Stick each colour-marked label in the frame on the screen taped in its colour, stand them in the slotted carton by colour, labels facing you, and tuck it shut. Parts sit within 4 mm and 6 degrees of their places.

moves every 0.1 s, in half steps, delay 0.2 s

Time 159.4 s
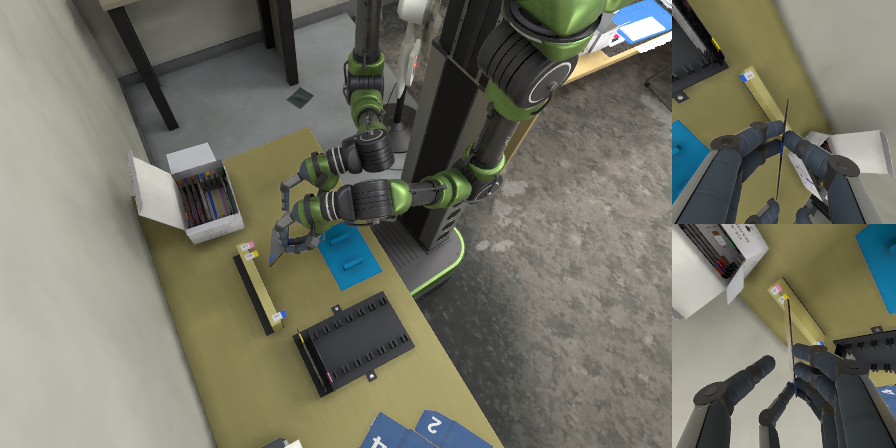C563 R477725374443572460582553477018t500482645i512517647m488517647e521727473 L473725355443580481418448523000t500506645i512493646m488493646e587728400

L500498504
hold
R500500500
R495508497
R488518492
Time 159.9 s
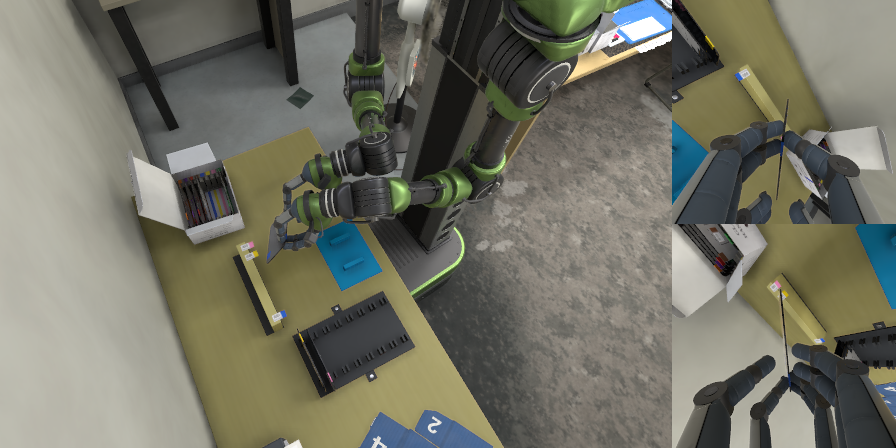C563 R477725374442571460582553477018t500482645i512517647m488517647e521727472 L472725356443580481419447524000t500506645i512493646m488493646e587728400

R481530489
R476534485t500503501i500495500m500495500
R476532485t500504501i500494500m500494500
R482526487t500505500
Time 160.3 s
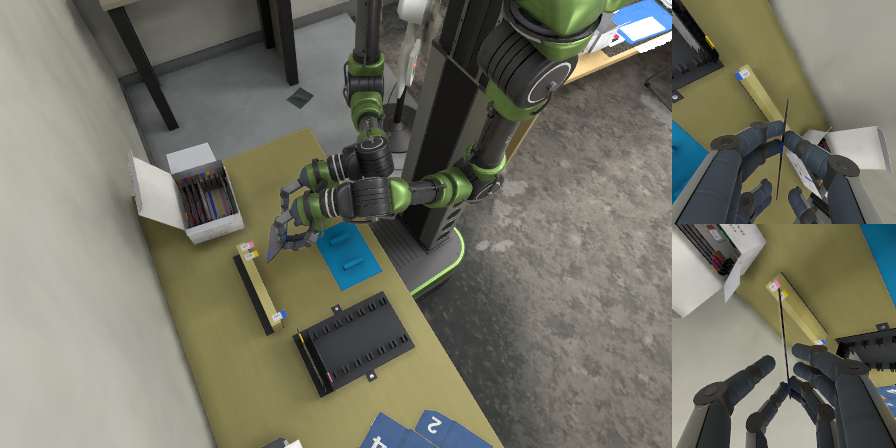C563 R475729372442571460582553477017t500482645i512516647m488516647e521727472 L472725356443580481419447524000t500506645i512493646m488493646e587728400

R488516492t500506500i500494500m500494500
Rt500506500i500494500m500494500
Rt500506500i500494500m500494500
Rt500506499i500495499m500495499
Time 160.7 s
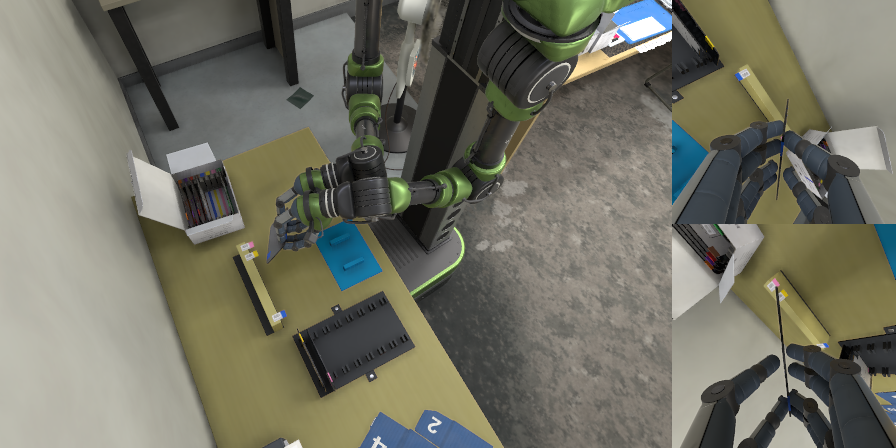C563 R472732370443571460582553477003t500489646i512509647m488509647e520727471 L472725356443580481419447524000t500506645i512493646m488493646e587728400

Rt500504498i500496498m500496498
Rt500510494i500492495m500492495 Lt500481490m500517491
Rt500516491i500487493m500487493
hold
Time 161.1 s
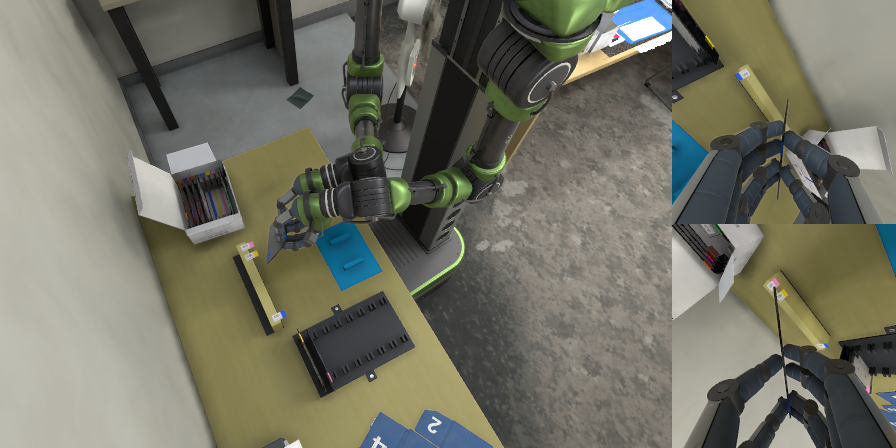C563 R472733370443571460582553477000t500491646i512507647m488507647e520727471 L472725356443580481419447524000t500506645i512493646m488493646e587728400

Lt500490495i500509496m500509496
Lt500499500i500501500m500501500
Lt500501500i500499500m500499500
Lt500502500i500497500m500497500
Lt500503499i500496499m500496499
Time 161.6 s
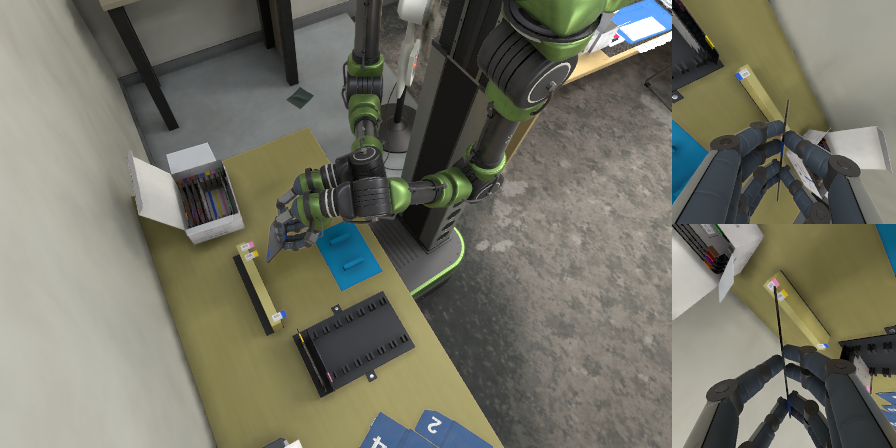C563 R472733370443571460582553477000t500492645i512506646m488507646e520727471 L472725356443580481419447524000t500508645i512491647m488491647e587728400

Lt500506500i500495500m500495500
Lt500506500
hold
L505494504
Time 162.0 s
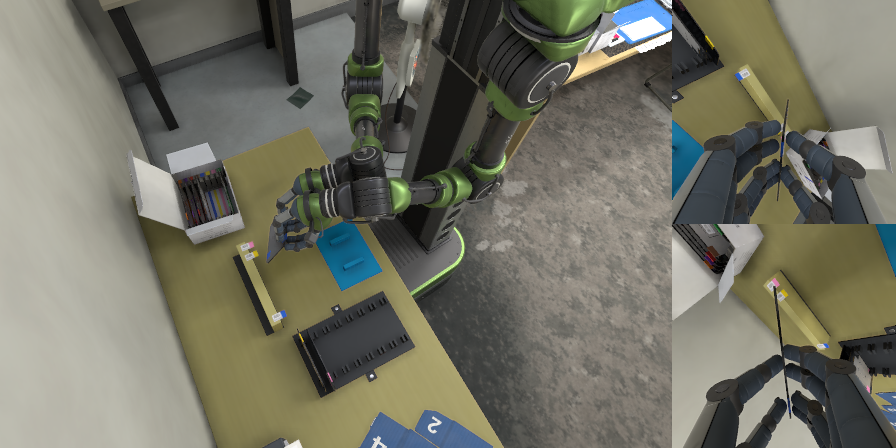C563 R472733370443571460582553477000t500492645i512506646m488507646e520727471 L472725356443580481419447524009t500513645i512487646m488487646e587728400

L509488504
R498498508 L517480506498500499500
R495498515 L524472505494502499500
R485498533 L529472500486506496500
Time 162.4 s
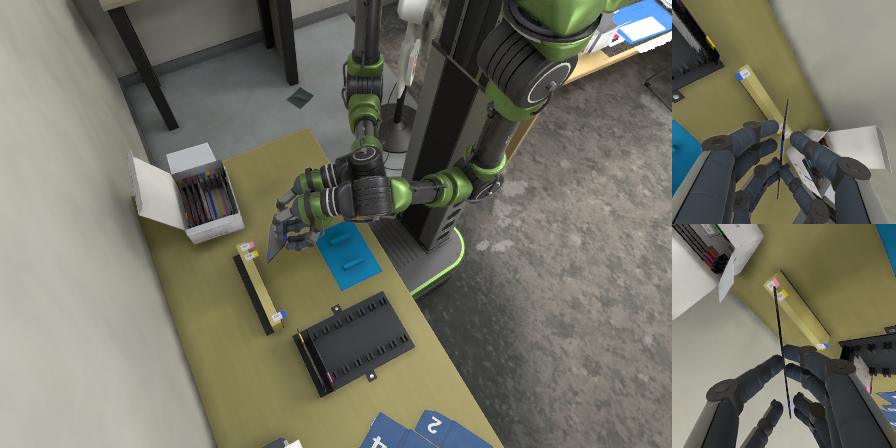C563 R472733370443571460582553477000t500492645i512506646m488507646e520727471 L473724356443580481419447524012t500515645i512486646m488486646e587728400

R475498554499500497500 L528480491478510494500
R466496568498500495500 L526492481471514491500
R462496573498500490500 L524504476463518489500
R463494566500498487500 L522512473458520487500
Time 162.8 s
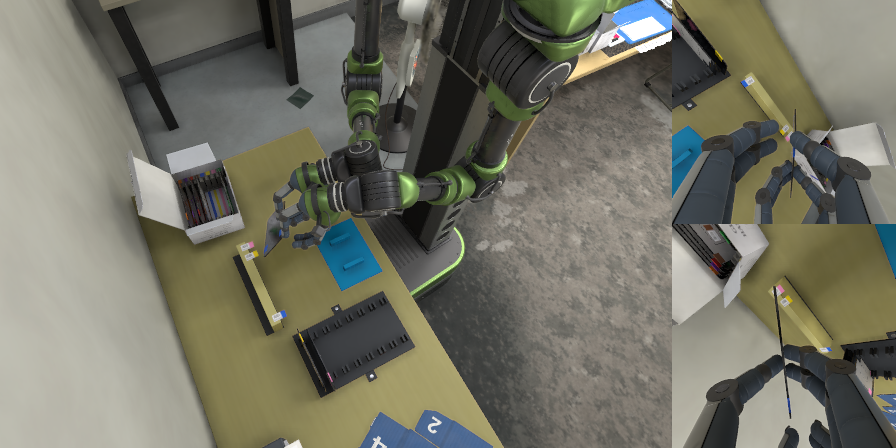C563 R469732376443572459582552477000t500492645i512506646m488507646e520727475 L477721355443579476419451531012t500515645i512486646m488486646e588728401

R464494558499496484500 L521516470456520486500
R468494549499496479500 L518518471456520486500
R470494541498494475500 L518520471456520486500
R474492532498494471500 L517522473456522486500
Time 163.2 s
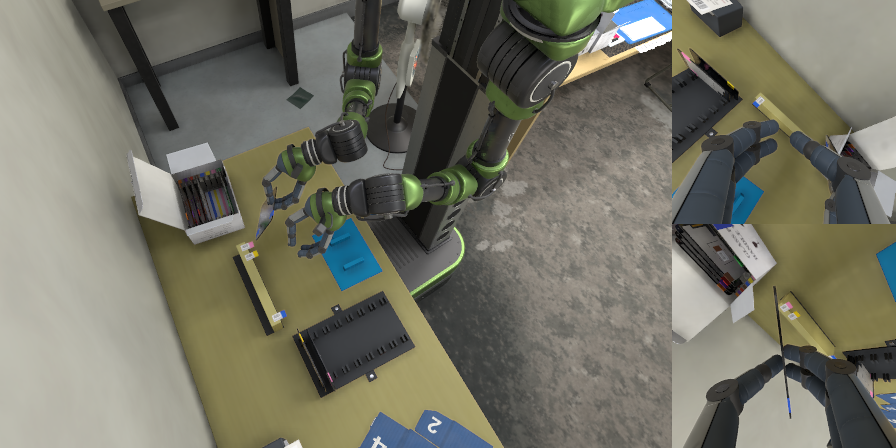C563 R462732387451576458587544478000t500492645i512506646m488507646e520728485 L481723350446576463420468551012t500515645i512486646m488486646e589728402

R476492524497492468500 L514524474453522487500
R479490517498492466500 L514526475453522487500
R479490512497492463500 L513526477453520487500
R480490510497492463500 L513526477456520486500
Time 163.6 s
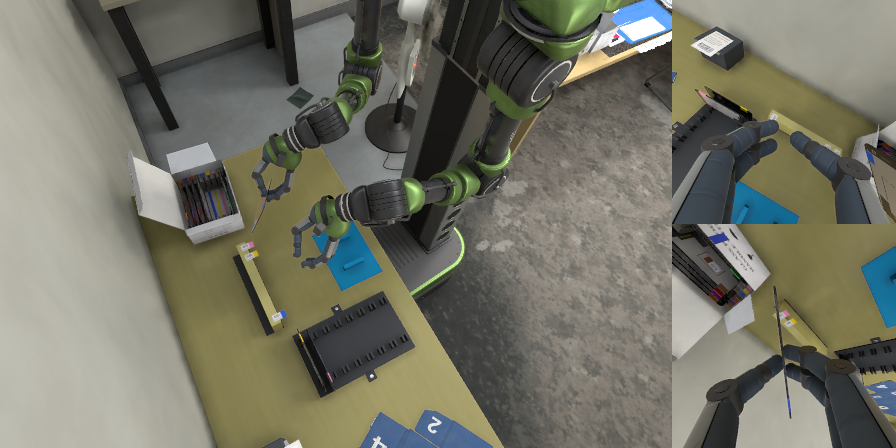C563 R459731391464582456593530481000t500492645i512506646m488507646e520728486 L483726345446570452425487565012t500515645i512486646m488486646e591728403

R480490510497492463500 L512528479456520486500
R480490510498492462500 L511530481456522486500
R480490510498490462500 L508532482456522486500
R480490510496490461500 L508534484456522486500
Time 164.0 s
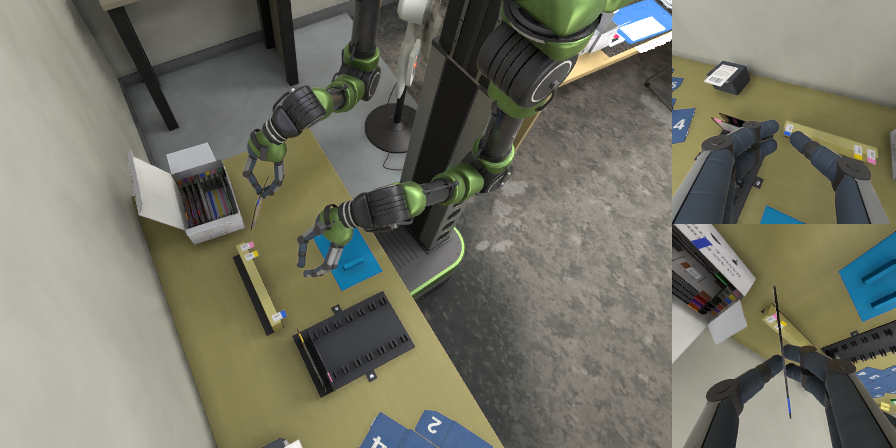C563 R456730392484587453598509485000t500492645i512506646m488507646e517728482 L485731341445560442433510573012t500515645i512486646m488486646e594727405

R480490510496490461500 L507536485453520487500
R480490510496492461500 L506536487453520487500
R479492512498492462500 L504538486453520487500
R479492512498492462500 L503538488456522486500
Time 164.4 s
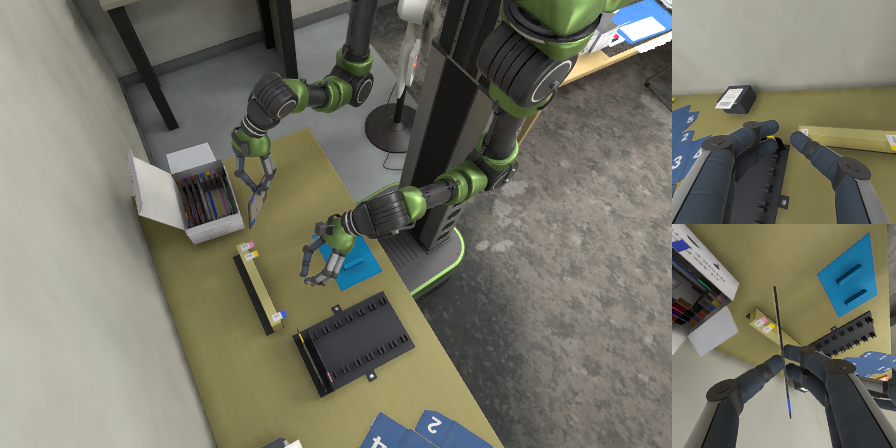C563 R452729393509587451598484491000t500492644i512506646m488507646e509726475 L486737337441547434445537575012t500515645i512486646m488486646e598726408

R478492510497490463500 L502540490456522486500
R478492510497490463500 L502542490456522486500
R480492510498490462500 L502544492456520486500
R480492510498492462500 L499544493455520488500
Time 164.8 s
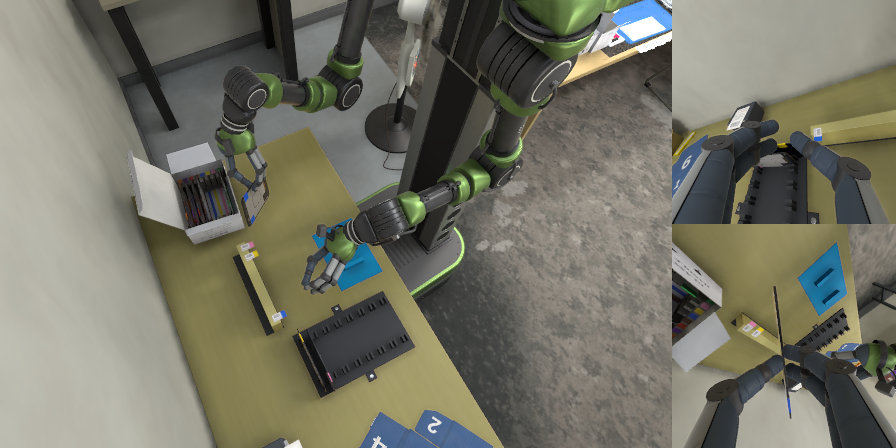C563 R449728395530582451593464496000t500492644i512506646m488507646e501724470 L486743335436534431458559569012t500515645i512486646m488486646e600726409

R480492510496492461500 L498546495455520488500
R482492509496492465500 L495546496454522485500
R485494508497494472500 L495548497454522485500
R491496505499496484500 L495550497456522486500
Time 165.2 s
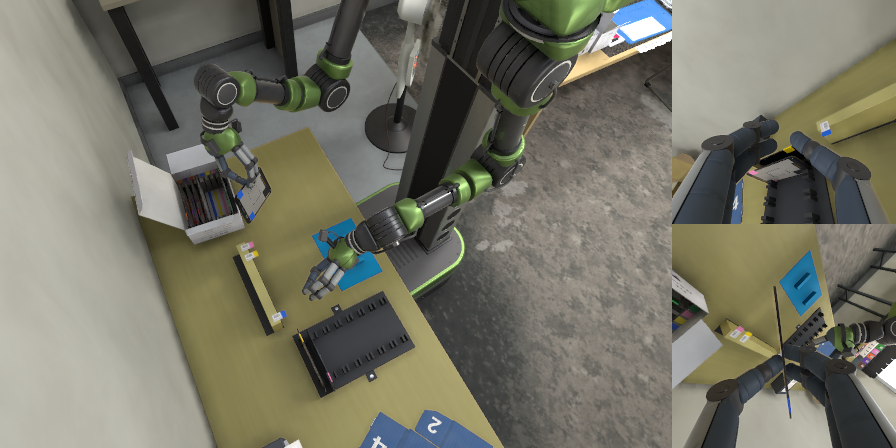C563 R446727396549573452583445501000t500492644i512506646m488507646e492721468 L485750334430522432470578555012t500515645i512486646m488486646e601725410

L494552499456520486500
R501498503 L494552499455520488500
L490552502455520488500
L490550502458520487500
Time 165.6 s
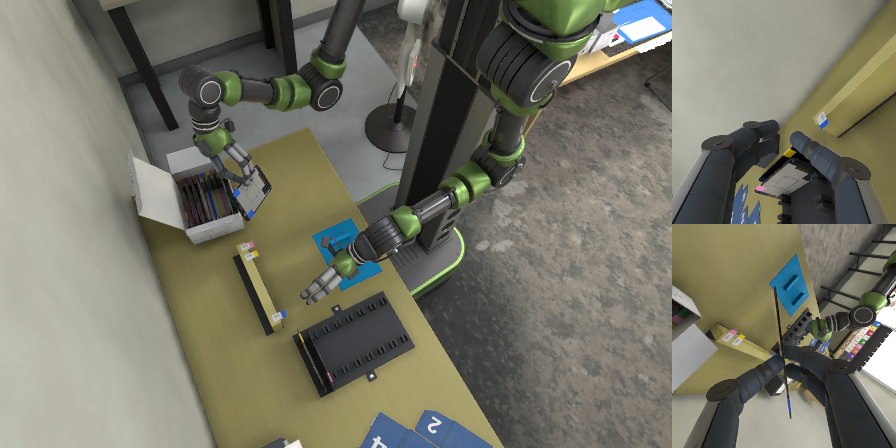C563 R445726397555569452579439502000t500492644i512506646m488507646e489720467 L484758333424511436482591537012t500515645i512486646m488486646e601725410

L492544503464516488500
L495532502475512493500
hold
L499506502495504497500
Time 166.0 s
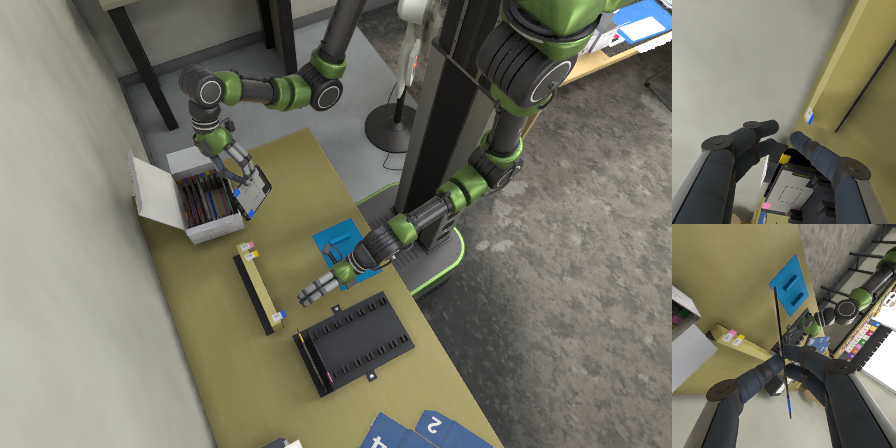C563 R445726397555569452579439502000t500492644i512506646m488507646e490720467 L482765334419503442490598519012t500515645i512486646m488486646e600726409

hold
hold
hold
L495508497495500497500
